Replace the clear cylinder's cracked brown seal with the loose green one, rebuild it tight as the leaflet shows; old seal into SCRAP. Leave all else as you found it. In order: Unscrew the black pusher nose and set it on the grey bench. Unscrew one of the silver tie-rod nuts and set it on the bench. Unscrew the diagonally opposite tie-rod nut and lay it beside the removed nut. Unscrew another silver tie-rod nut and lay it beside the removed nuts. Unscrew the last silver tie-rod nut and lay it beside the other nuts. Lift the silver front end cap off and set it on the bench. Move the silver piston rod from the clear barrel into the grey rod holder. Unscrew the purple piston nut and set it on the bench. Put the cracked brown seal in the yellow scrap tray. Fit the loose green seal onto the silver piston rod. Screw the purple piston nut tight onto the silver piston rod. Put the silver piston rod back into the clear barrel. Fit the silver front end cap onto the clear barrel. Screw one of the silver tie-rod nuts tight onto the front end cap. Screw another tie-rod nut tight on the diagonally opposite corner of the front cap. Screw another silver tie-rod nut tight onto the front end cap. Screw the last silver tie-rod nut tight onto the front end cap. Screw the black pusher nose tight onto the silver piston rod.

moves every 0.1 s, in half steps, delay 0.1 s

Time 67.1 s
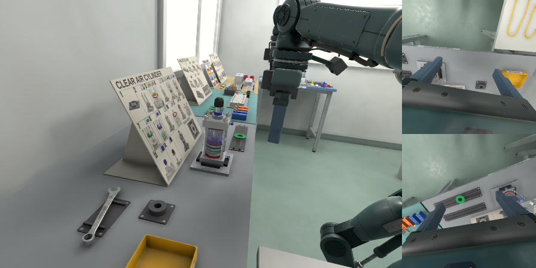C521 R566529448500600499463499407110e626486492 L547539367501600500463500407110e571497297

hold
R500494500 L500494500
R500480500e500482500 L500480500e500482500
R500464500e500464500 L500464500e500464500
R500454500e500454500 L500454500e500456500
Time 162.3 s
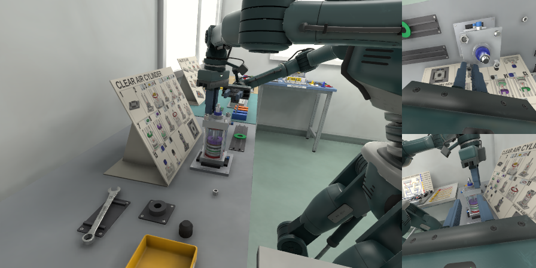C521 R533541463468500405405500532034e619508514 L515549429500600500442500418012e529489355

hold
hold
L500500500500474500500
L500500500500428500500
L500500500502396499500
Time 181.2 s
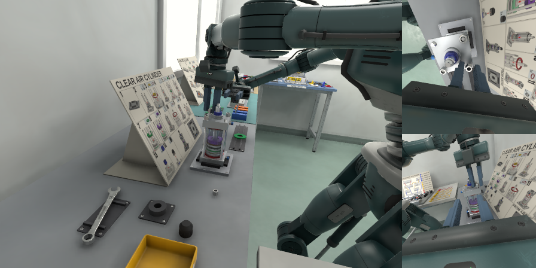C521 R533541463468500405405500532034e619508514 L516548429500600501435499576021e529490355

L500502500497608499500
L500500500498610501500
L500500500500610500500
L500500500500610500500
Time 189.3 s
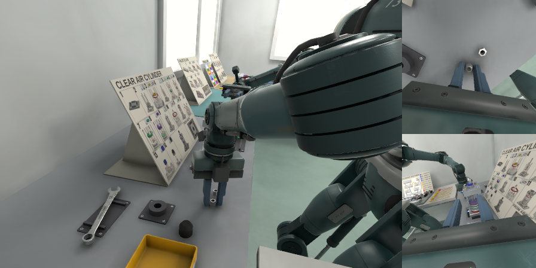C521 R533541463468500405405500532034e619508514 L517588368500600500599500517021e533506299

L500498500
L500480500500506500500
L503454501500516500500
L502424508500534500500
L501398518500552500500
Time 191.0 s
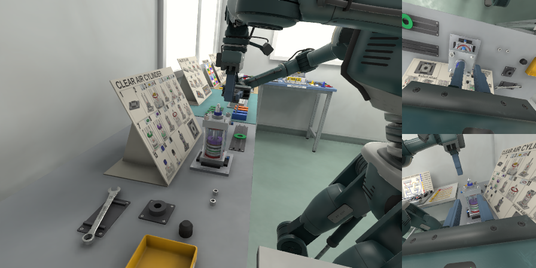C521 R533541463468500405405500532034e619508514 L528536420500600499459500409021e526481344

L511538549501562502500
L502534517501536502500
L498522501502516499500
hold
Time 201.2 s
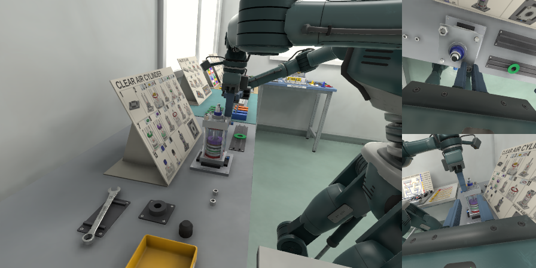C521 R533541463468500405405500532034e619508514 L529549426500600500490500600012e528490350

L500500500502386499500
L500500500501386502500
L500500500501386502500
L500500500503394501500
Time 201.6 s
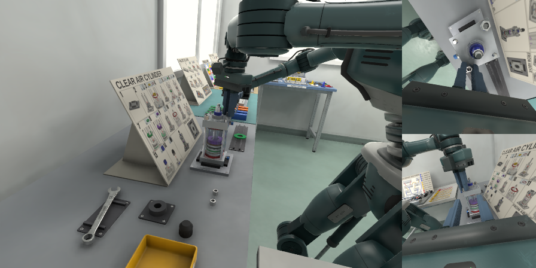C521 R533541463468500405405500532034e619508514 L529549426500600500424500565012e528490350

L500500500502434499500
L499500498500478500500
L499500498500496500500
hold
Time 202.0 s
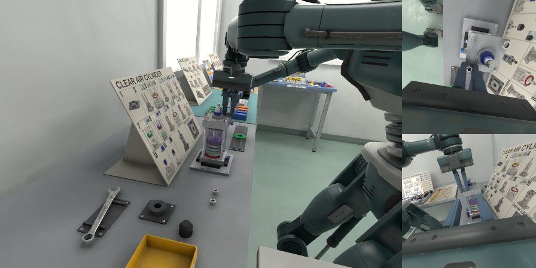C521 R533541463468500405405500532034e619508514 L529549426500600500405500530012e528491350

L500500500500500500510
L500500500500500500509
L500500500
hold
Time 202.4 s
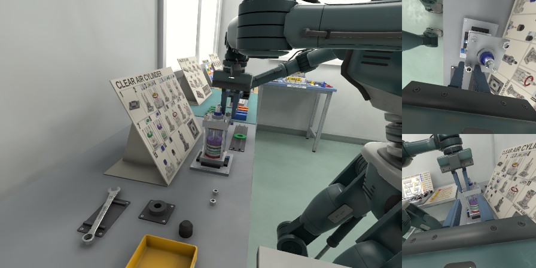C521 R533541463468500405405500532034e619508514 L529549426500600500404500530021e528491350

L500500500500508500500
L500500500500548500500
L500500500500592500500
L500500500500610500500
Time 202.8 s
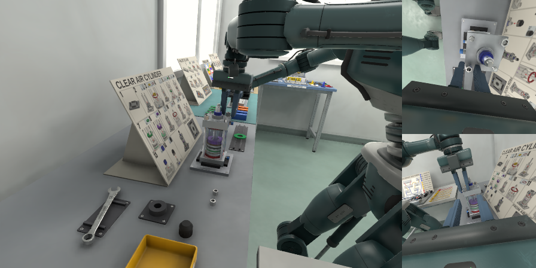C521 R533541463468500405405500532034e619508514 L529549426500600500415500553021e528490350

L500500500498614501500
L500500500498614501500
L500498500498614501500
L500498500500614500500
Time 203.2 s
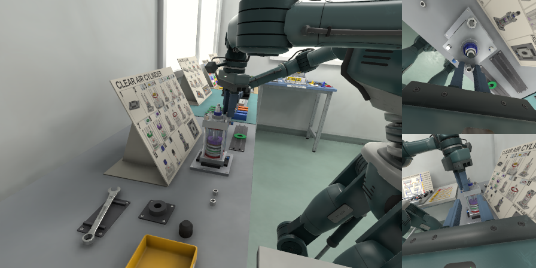C521 R533541463468500405405500532034e619508514 L529549426500600500496500600021e528489350

L500500500499614498500
L498500501497614499500
L498500501498614501500
L500500500500614500500
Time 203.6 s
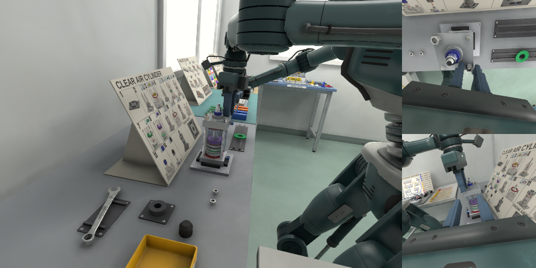C521 R533541463468500405405500532034e619508514 L529549426500600500567500575021e528489350

L500500500500614500500
L500500500498614501500
L500500500498614501500
L500500500497616499500
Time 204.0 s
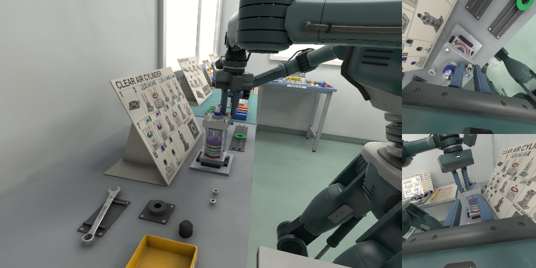C521 R533541463468500405405500532034e619508514 L529549426500600500599500486021e528488350

L500500500497614499500
L502500499500614500500
L502500499500614500500
L500500500497614499500
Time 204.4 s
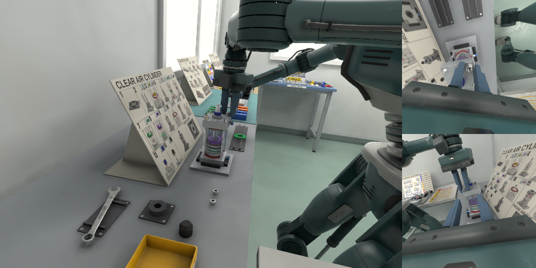C521 R533541463468500405405500532034e619508514 L529549426500600500562500422021e528488350

L498500501497614499500
L500500500499614498500
L500500500500614500500
L500500500498614501500
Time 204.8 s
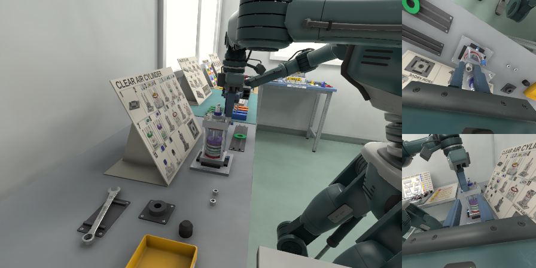C521 R533541463468500405405500532034e619508514 L529549426500600500480500402021e528488350

L500500500498606501479
L500500500500566500500
L500500500500522500500
hold
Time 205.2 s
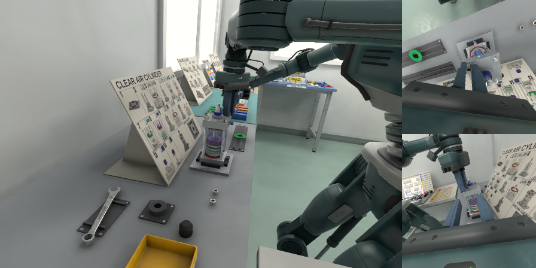C521 R533541463468500405405500532034e619508514 L529549426500600500427500432012e528488350

L500500500500492500500
L500500500500452500500
L500500500500408500500
L500500500502390499500
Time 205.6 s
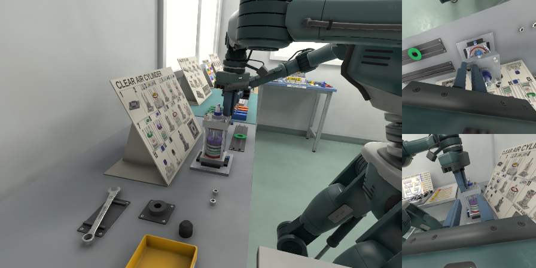C521 R533541463468500405405500532034e619508514 L529549426500600500446500416012e528488350

L500500500502386499500
L500500500503386501500
L500500500503386501500
L500500500502386499500
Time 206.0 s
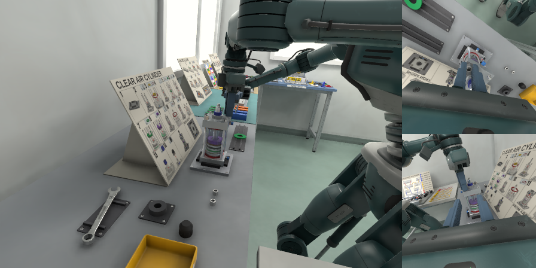C521 R533541463468500405405500532034e619508514 L529549426500600500529500404012e528488350

L499500498502386499500
L499500498503386501500
L500500500501386502500
L500500500500386500500
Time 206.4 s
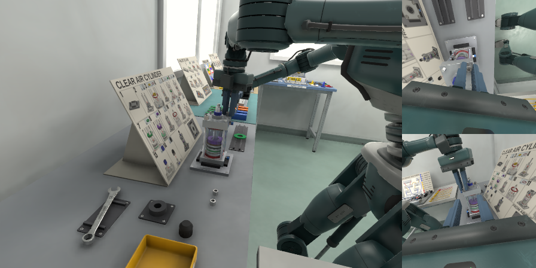C521 R533541463468500405405500532034e619508514 L529549426500600500596500471012e528488350

L499500498503386501500
L499500498503386501500
L500500500500386500500
L500500500500386500500
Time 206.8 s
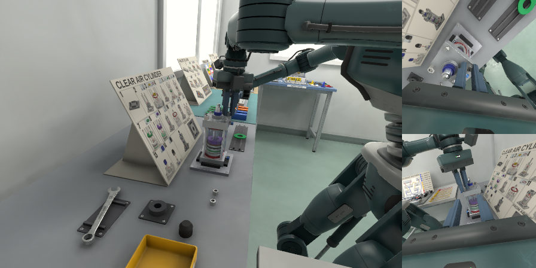C521 R533541463468500405405500532034e619508514 L529549426500600500589500546012e528489350

L500500500501386502500
L500500500501386502500
L500500500503386501500
L500500500503386501500
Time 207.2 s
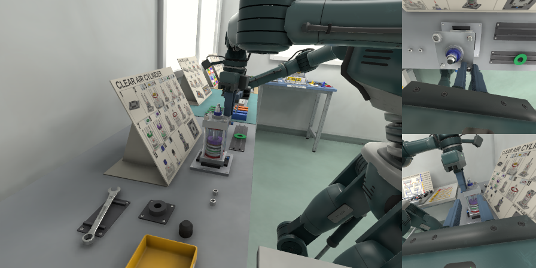C521 R533541463468500405405500532034e619508514 L529549426500600500522500597012e528489350

L500500500502386499500
L500500500502386499500
L500500500503386501500
L500500500503386501500
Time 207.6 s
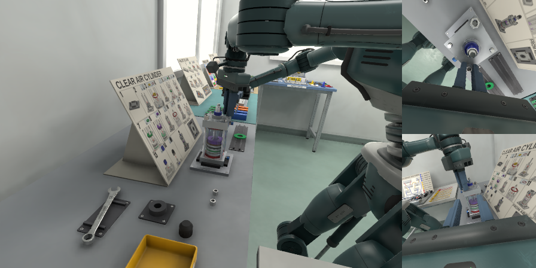C521 R533541463468500405405500532034e619508514 L529549426500600500440500580012e528490350

L500500500502392499510
L500500500500434500509
L500500500500478500500
hold
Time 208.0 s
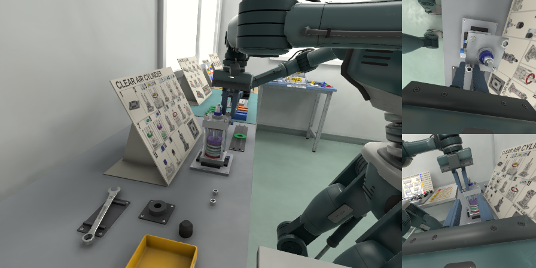C521 R533541463468500405405500532034e619508514 L529549426500600500405500530021e528490350

L500500500500508500500
L500500500500546500500
L500500500500588500500
L500500500500606500500
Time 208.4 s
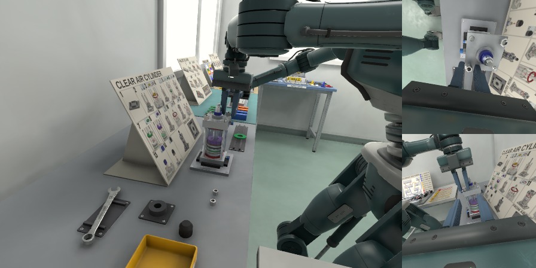C521 R533541463468500405405500532034e619508514 L529549426500600500415500552021e528490350

L500500500498610501500
L500500500498610501500
L500500500500608500500
L500500500499610498500
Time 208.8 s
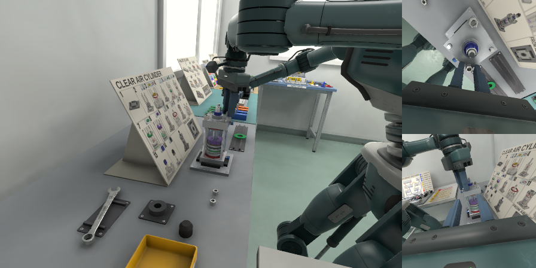C521 R533541463468500405405500532034e619508514 L529549426500600500481500598021e528489350

L498500501498610501500
L498500501498608501500
L500500500498610501500
L500500500498610501500
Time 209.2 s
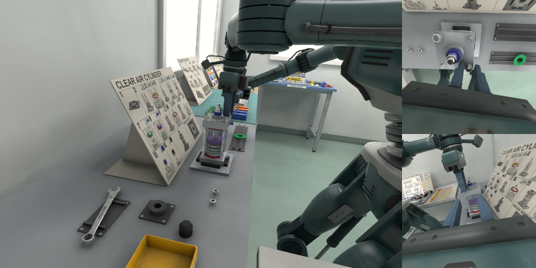C521 R533541463468500405405500532034e619508514 L529549426500600500560500580021e528489350

L500500500499610498500
L500500500499610498500
L500500500500610500500
L502500499498610501500
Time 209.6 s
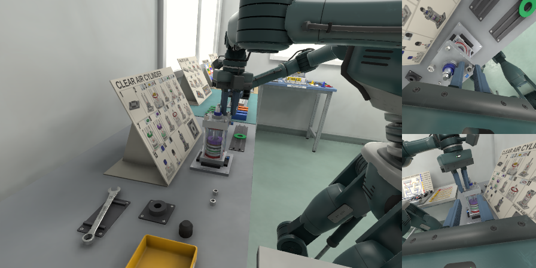C521 R533541463468500405405500532034e619508514 L529549426500600500600500498021e528488350

L500500500498608501500
L500500500497608499500
L500500500497610499500
L500500500500610500500
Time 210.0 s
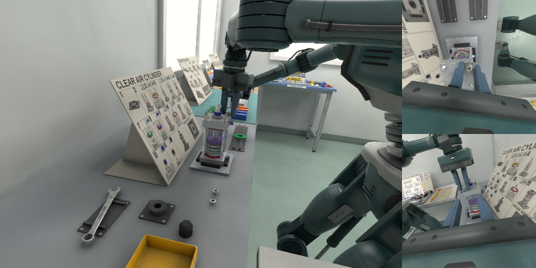C521 R533541463468500405405500532034e619508514 L529549426500600500565500424021e528488350

L500500500500602500500
L500500500500562500500
L500500500499520498500
hold
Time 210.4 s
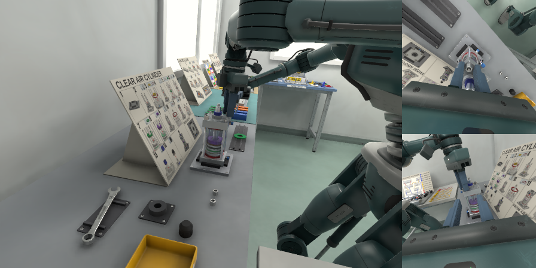C521 R533541463468500405405500532034e619508514 L529549426500600500522500402021e528488350

L500500500500500500500
L500500500500500500479
hold
hold
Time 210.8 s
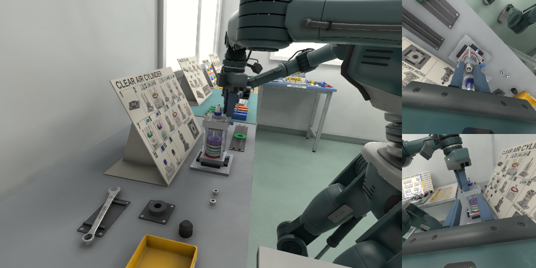C521 R533541463468500405405500532034e619508514 L529549426500600500522500402014e528488350

hold
L500500500501492502500
L500500500501454502500
L500500500500412500500
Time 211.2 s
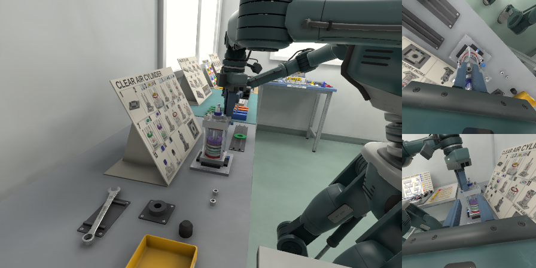C521 R533541463468500405405500532034e619508514 L529549426500600500537500407012e528488350

L500500500500394500500
L501500502503392501500
L501500502503392501500
L501500502503390501500
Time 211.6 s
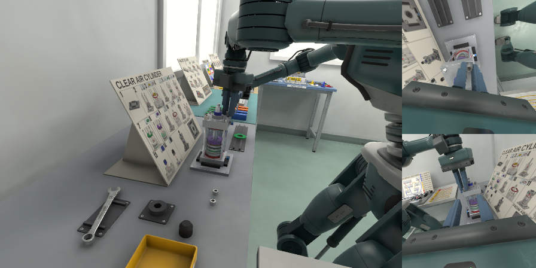C521 R533541463468500405405500532034e619508514 L529549425500600500589500454012e528488350

L501500502503390501500
L501500502503390501500
L499500503503390501500
L498500501503390501500
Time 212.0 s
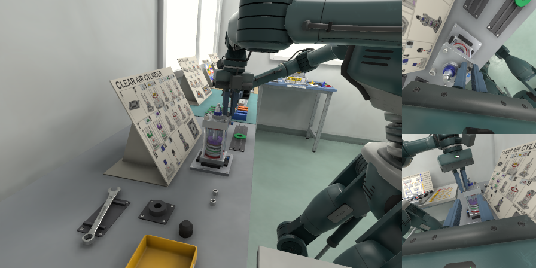C521 R533541463468500405405500532034e619508514 L529549425500600500594500535012e528488350

L498500501503392501500
L498500501501392502500
L498500501501390502500
L498500501501390502500
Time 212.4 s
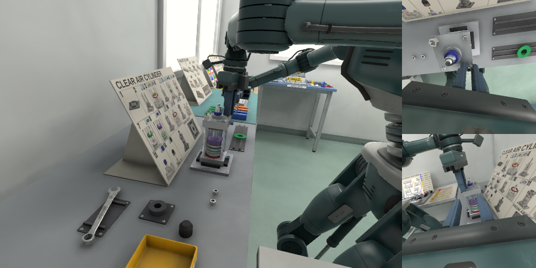C521 R533541463468500405405500532034e619508514 L529549426500600500527500596012e528489350

L498500501501390502500
L498500501503390501500
L497500499503390501500
L499500498501390502500
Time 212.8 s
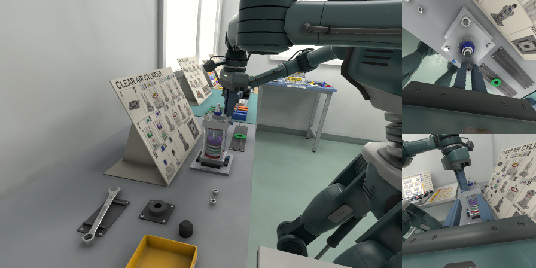C521 R533541463468500405405500532034e619508514 L529549426500600500455500589012e528489350

L499500498501390502500
L499500498501400502510
L499500498500438500509
L500500500500478500500
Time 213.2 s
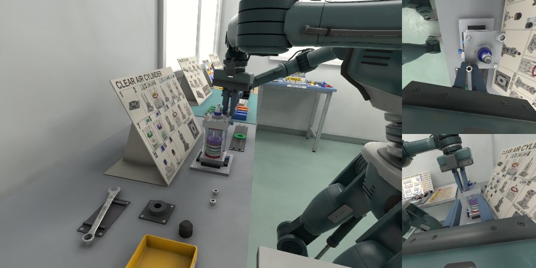C521 R533541463468500405405500532034e619508514 L529548426500600500406500534019e528490350

hold
L502500499500508500500
L500500500500546500500
L500500500500588500500
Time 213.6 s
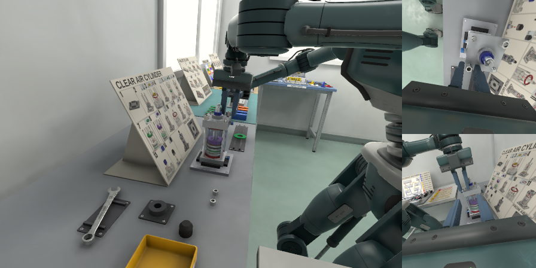C521 R533541463468500405405500532034e619508514 L529548426500600500407500536021e528490350

L500500500500608500500
L500500500498610501500
L500500500498610501500
L500500500497610499500
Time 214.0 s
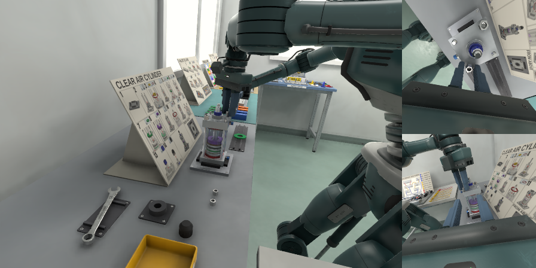C521 R533541463468500405405500532034e619508514 L529549426500600500461500592021e528489350

L500500500497610499500
L500500500500608500500
L500500500500610500500
L500500500498610501500
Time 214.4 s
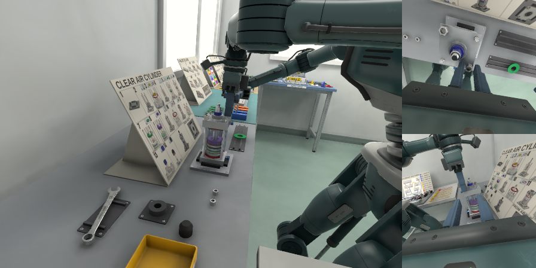C521 R533541463468500405405500532034e619508514 L529549426500600500552500586021e528489350

L500500500498610501500
L500500500497608499500
L499500498497608499500
L500500500499610498500
